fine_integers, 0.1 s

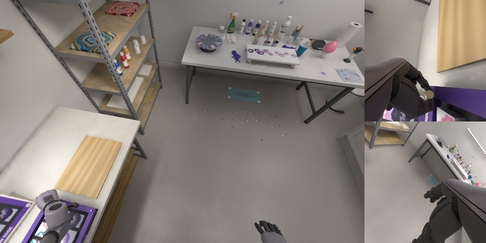R 213 -319 182, 0 -16 -99, 98 18 -3, 96, tips 15 -12 123, 26 105 124, 5 106 125, -16 106 122, -40 102 103. L 152 702 60, -33 54 -77, -73 -67 -16, 6, tips 15 -32 124, 22 -61 126, 5 -44 66, -12 -42 59, -28 -39 53. Base. Camera 228 14 956, 52 11 -85, 21 -98 0
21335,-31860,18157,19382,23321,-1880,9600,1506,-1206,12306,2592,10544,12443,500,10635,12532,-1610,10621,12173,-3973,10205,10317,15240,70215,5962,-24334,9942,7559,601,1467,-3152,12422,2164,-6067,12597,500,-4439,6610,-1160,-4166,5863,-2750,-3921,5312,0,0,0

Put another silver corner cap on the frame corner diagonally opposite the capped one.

21336,-31861,18159,19380,23321,-1881,9600,1499,-1201,12307,2592,10539,12445,500,10631,12533,-1610,10615,12175,-3972,10200,10320,15239,70216,7063,-24329,9937,7569,0,1595,-3616,12305,2163,-5546,12445,500,-4340,6810,-1156,-4118,5988,-2715,-3874,5353,1,4,0
